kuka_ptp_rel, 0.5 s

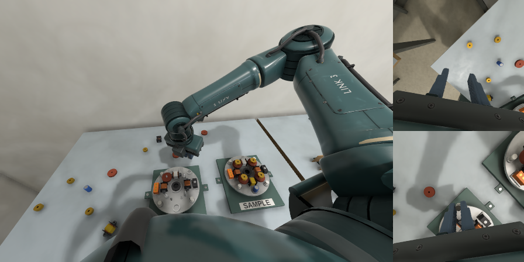R joints 110 26 -117 118 -92 76 -44, 393 -107 908, 17 -17 -97, -71 -70 0, 10. L joints 104 84 -96 108 -86 97 -134, 381 429 980, 0 0 -100, 36 -93 0, 40. Torso joints 365. Base. Camera 107 -29 1299, 69 -26 -68, -35 -94 0

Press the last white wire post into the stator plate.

R: PTP_REL {A1 -3.48, A2 -3.66, A3 -2.69, A4 1.95, A5 -4.20, A6 -2.18, A7 9.12}
R: GRIP(0.0)
L: PTP_REL {A1 -0.04, A2 0.09, A3 -0.02, A4 0.04, A5 -0.03, A6 -0.08, A7 -0.05}
